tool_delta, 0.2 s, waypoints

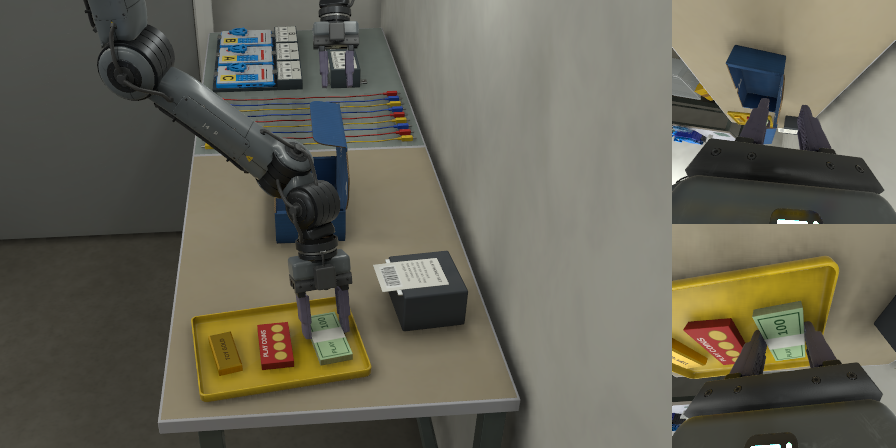R -17 891 1027, 10 93 -35, 96 0 27, 53. L 3 703 1598, 3 84 -54, 100 1 7, 42. Base. Camera 913, 0 56 83, 100 0 0

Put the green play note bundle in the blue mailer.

R500500500500500501497 L500500500499499499500 B500500500
